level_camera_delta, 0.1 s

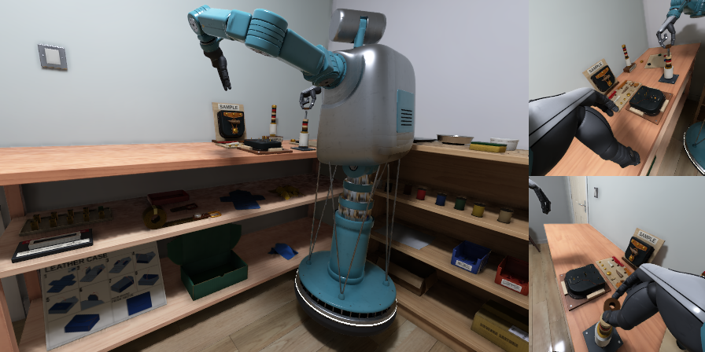R 225 -56 1359, -11 87 -49, -94 7 33, 15, tips 15 25 124, 15 64 125, 7 45 62. L -145 -105 976, 34 94 5, 13 0 -99, 81, tips 15 1 124, 21 -95 126, 5 -95 125. Base. Camera 996, 1 24 97, 100 -5 0

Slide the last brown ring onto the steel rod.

R498502495500500500486t501515497i502486496m500500500 L500500500500500500499t500500500i500499500 B500500500
